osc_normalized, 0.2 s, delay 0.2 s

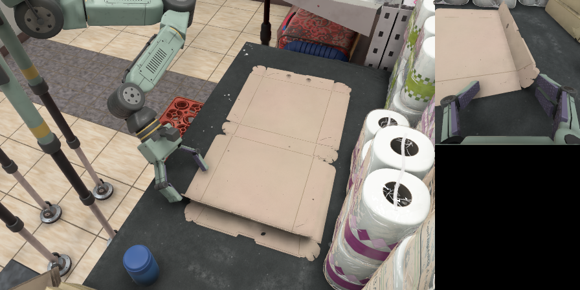R 416 -477 19, 30 -66 -69, -86 -51 11, 105. Camera 319 -957 735, 22 60 -77, 91 -41 -6

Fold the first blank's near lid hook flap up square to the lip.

[0.020, -0.021, 0.002, 0.000, 0.002, 0.118, -0.81]
